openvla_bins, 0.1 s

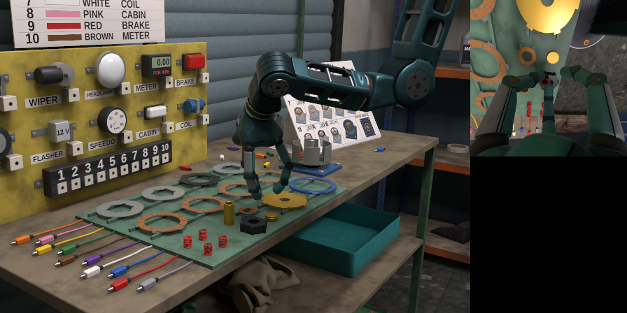R 53 63 1039, 8 96 25, 53 18 -83, 26, tips 0 -16 153, 27 15 152, -15 9 155. Base. Camera 414, 1 -97 -26

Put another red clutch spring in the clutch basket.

136 122 143 128 134 130 20 128 128 128 128 128 128 128 128 128 128 128 128
